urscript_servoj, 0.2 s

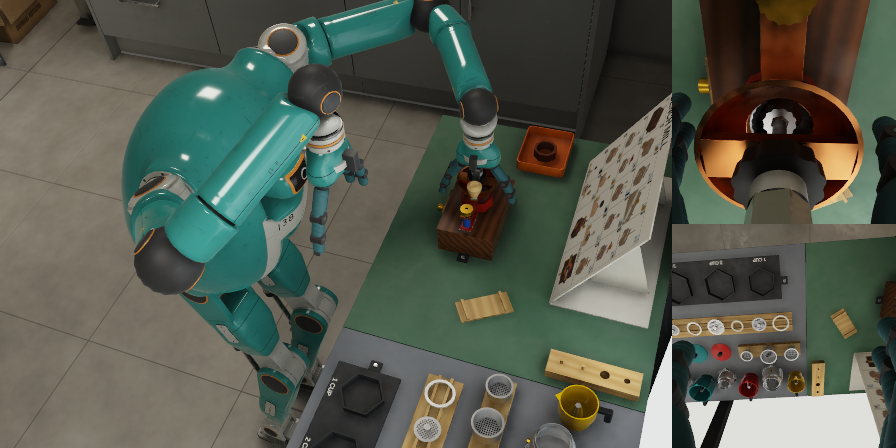R joints 133 73 -71 96 127 -115 -27, 374 -206 471, 1 0 -100, 0 100 0, 126, tips 0 -75 146, 12 74 147, -12 74 147. L joints 88 65 -73 104 -90 84 59, 474 210 115, 1 0 -100, 100 1 1, 126, tips 0 75 146, 12 -74 147, -12 -74 146. Torso joints 463. Base. Camera 789 -893 1352, -35 56 -75, 91 40 -12
servoj([2.3183, 1.2703, -1.2353, 1.6763, 2.2178, -2.0068, -0.4731]) # right
rq_move(0) # right
set_thumb([0.000, -0.075, 0.146]) # right
set_index([0.012, 0.074, 0.147]) # right
set_middle([-0.012, 0.074, 0.147]) # right
servoj([1.5337, 1.1350, -1.2706, 1.8175, -1.5646, 1.4581, 1.0273]) # left
rq_move(0) # left
set_thumb([0.000, 0.075, 0.146]) # left
set_index([0.012, -0.074, 0.147]) # left
set_middle([-0.012, -0.074, 0.146]) # left
set_torso([0.463])
set_base([0.000, 0.000, 0.0000])

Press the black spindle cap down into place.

servoj([2.3262, 1.2666, -1.2331, 1.6692, 2.2173, -2.0127, -0.4720]) # right
servoj([1.5232, 1.1297, -1.2804, 1.8145, -1.5742, 1.4501, 1.0267]) # left
set_middle([-0.012, -0.074, 0.147]) # left
set_torso([0.461])
